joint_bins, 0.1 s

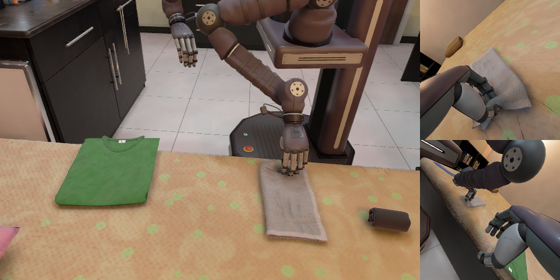R joints 13 59 39 100 3 37 -96, 480 88 220, -9 28 -96, -31 90 30, 45, tips 15 12 140, 21 72 141, 4 72 140, -12 73 136, -27 75 121. L joints -3 102 -43 135 24 -53 82, 171 483 19, 1 9 -100, -6 -99 -9, 9, tips 15 -28 140, 21 -52 142, 4 -52 141, -12 -52 136, -28 -49 121. Torso joints 409. Camera 434 1229 690, -2 -80 -59, -100 3 0

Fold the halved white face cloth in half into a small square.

128 128 128 128 128 128 128 102 128 128 128 128 128 128 128 128 128 128 128 128 128 128 128 128 128 128 128 128 128 128 0 128 126 127 128 128 127 128 128 128 128 130 128 128 128 128 128
